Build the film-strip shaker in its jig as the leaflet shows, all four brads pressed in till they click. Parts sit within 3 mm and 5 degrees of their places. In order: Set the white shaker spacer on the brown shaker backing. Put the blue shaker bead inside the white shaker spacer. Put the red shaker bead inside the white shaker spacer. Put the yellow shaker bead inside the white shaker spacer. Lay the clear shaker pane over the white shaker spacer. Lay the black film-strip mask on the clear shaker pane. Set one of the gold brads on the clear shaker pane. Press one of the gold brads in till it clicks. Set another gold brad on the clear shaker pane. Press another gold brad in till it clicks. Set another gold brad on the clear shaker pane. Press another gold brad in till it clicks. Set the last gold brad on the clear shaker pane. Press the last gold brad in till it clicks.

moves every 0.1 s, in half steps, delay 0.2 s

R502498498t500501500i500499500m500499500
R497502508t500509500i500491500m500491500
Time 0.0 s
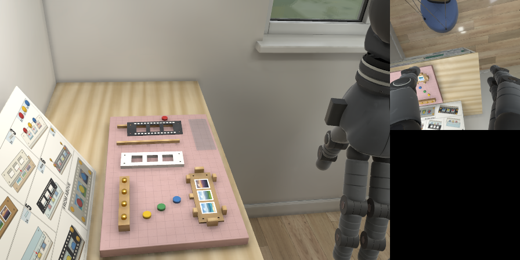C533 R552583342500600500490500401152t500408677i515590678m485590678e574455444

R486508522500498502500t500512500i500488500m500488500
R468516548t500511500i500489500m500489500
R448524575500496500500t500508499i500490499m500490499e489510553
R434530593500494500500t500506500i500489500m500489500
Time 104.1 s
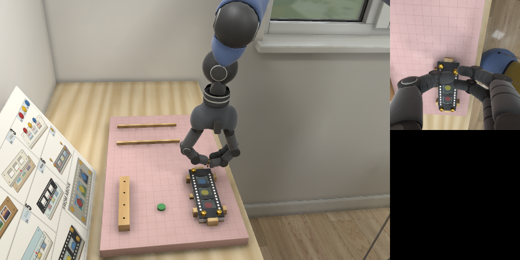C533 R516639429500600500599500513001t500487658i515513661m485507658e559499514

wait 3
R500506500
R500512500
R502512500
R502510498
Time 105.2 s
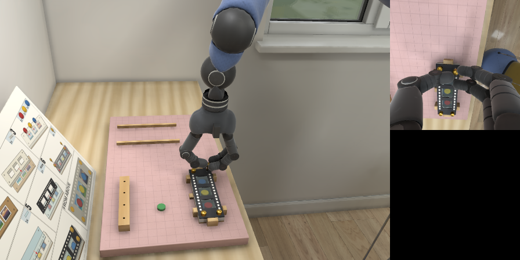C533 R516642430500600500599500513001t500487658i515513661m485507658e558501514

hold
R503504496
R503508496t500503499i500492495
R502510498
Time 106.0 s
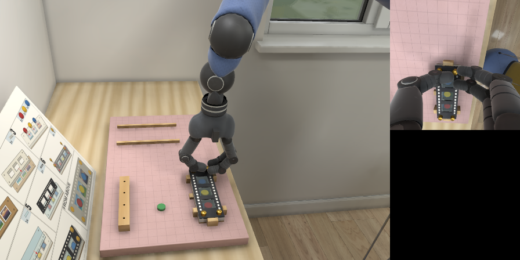C533 R515645430500600500599500513002t500486659i515513660m485507658e557503514

hold
R500500498t500502499i500496498
Rt500500499i500499500
Rt500498500i500502500m500502500
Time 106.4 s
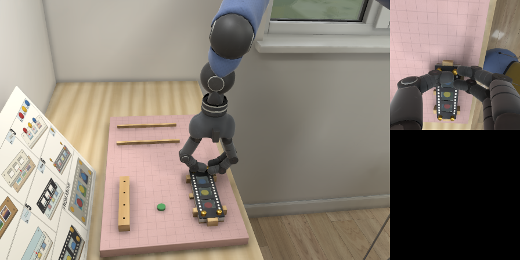C533 R516645430500600500599500513002t500486659i515513660m485507658e557503514

R503494496t500496500i500504500m500503500
R503488496t500495500i500505500m500505500
R504484499i500503500m500507501
R514484504m500507502e509492508
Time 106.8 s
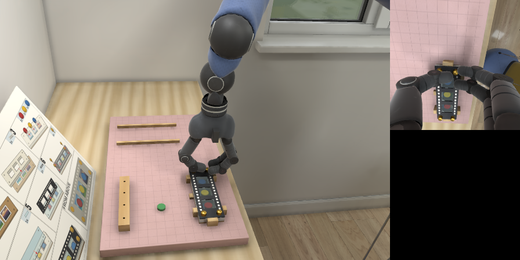C533 R516645429500600500599500513006t500483659i515515660m485509658e557504514

R521488509e512490512
R521494509
R515502506
R508510501
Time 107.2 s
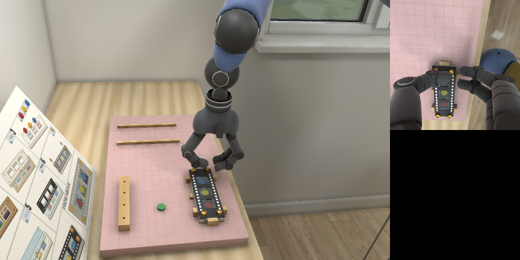C533 R518643431500600500599500513013t500481659i515517660m485516660e559501515

R502514498
R501514496t500501500
R503514496t500500501
R504516499
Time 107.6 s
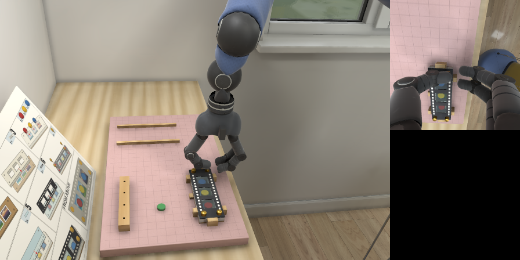C533 R519645432500600500599500513012t500482657i515517660m485516660e559502516

R504518499
R504518499t500498504
Rt500497506
hold
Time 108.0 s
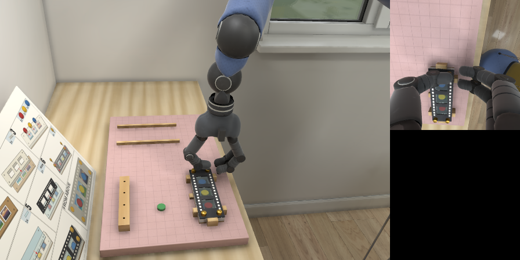C533 R519646432499600500599501513011t500484654i515517660m485516660e559503517

Rt500496508
R507512497t500489508i500505500m500506500
R509494497t500478509i500514500m500514500
R507474497t500468511i500521506m500522506
R502462498t500459517i500521516m500521516
R503452496t500463514i500527516m500527517e514470500
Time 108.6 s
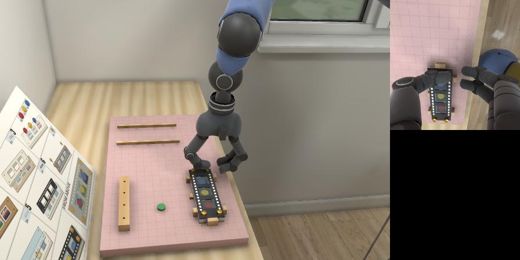C533 R520644432499600500599501513028t500474660i515525660m485525660e559503517

R503428496t500478509i500528511m500528511e524456502
R501402492t500485503i500529504m500528504e532446503
R502390488t500484501i500523501m500523501e535442499
R500390478t500478500i500524500m500525500e528442488
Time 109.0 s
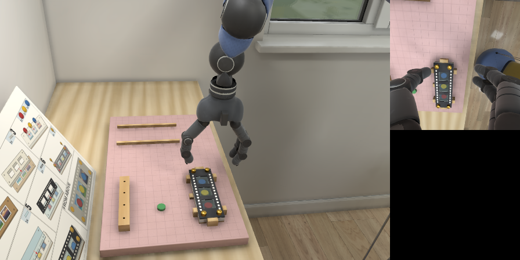C533 R519632432500600500599500513102t500433676i515558678m485558678e563496517

R490414452t500485501i500521500m500521500e506456464
R481444426i500514499e483474441
R479474416t500497500e468490432
R482490422t500497499e467500438
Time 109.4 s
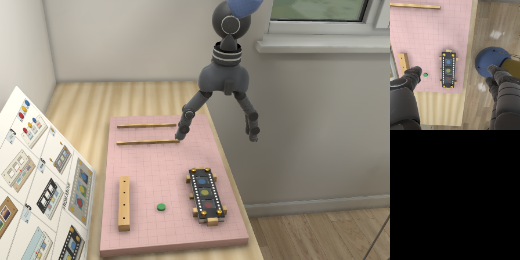C533 R518612424500600500599500513152t500411677i515588678m485588678e568484514

R488498445
R495498467
R500498486
hold
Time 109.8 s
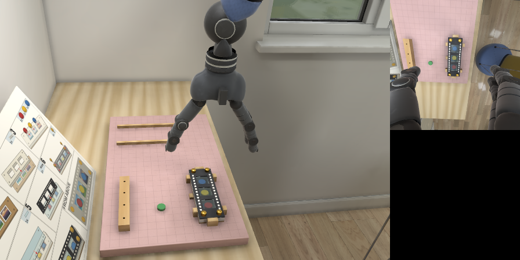C533 R514610411501600501599499513152t500408677i515590678m485591678e563482501

hold
hold
hold
hold
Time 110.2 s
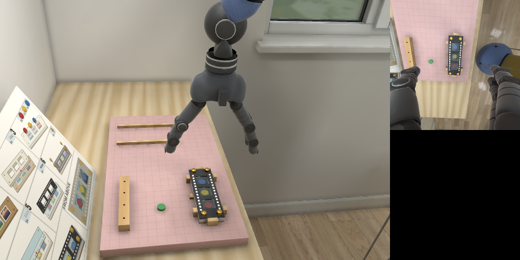C533 R514610410500600500599500513152t500408676i515590678m485591678e562482499

hold
hold
hold
hold
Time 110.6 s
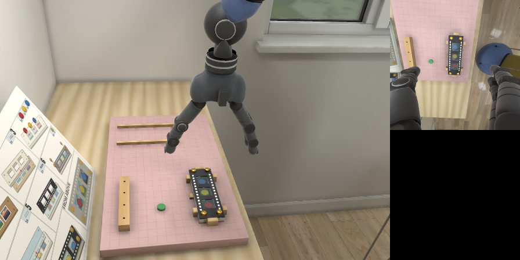C533 R514610410500600500599500513152t500408676i515590678m485591678e562482499

hold
hold
hold
hold
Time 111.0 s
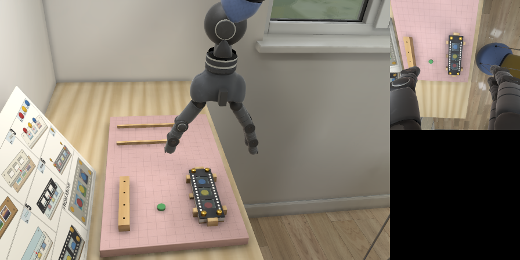C533 R514610410500600500599500513152t500408676i515590678m485591678e562482499

done
